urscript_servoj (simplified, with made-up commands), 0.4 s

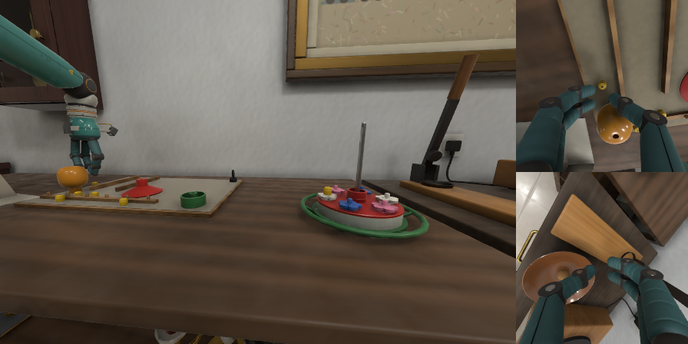R joints 131 66 -100 63 -56 68 134, 694 -243 160, 25 31 -92, 37 85 39, 15, tips 0 -17 145, 12 16 147, -12 16 147. L joints 68 116 -71 63 -56 76 -116, 344 731 63, -2 0 -100, 16 -99 0, 18, tips 0 18 145, 12 -17 147, -12 -17 146. Torso joints 365. Base. Head 31 10. Camera 172 48 143, 84 51 -17, 52 -85 0
right: servoj([2.2906, 1.1535, -1.7529, 1.1024, -0.9762, 1.1885, 2.3444])
right: rq_move(224)
right: set_thumb([0.000, -0.017, 0.145])
right: set_index([0.012, 0.016, 0.147])
right: set_middle([-0.012, 0.016, 0.147])
left: servoj([1.1796, 2.0196, -1.2368, 1.0920, -0.9784, 1.3345, -2.0270])
left: rq_move(218)
left: set_thumb([0.000, 0.018, 0.145])
left: set_index([0.012, -0.017, 0.147])
left: set_middle([-0.012, -0.017, 0.146])
set_torso([0.365])
set_base([0.000, 0.000, 0.0000])
set_head([0.5464, 0.1719])

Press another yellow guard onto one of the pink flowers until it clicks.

left: servoj([1.1559, 2.0115, -1.2666, 1.1112, -0.9535, 1.2795, -2.0304])
left: rq_move(219)
set_head([0.5443, 0.1719])
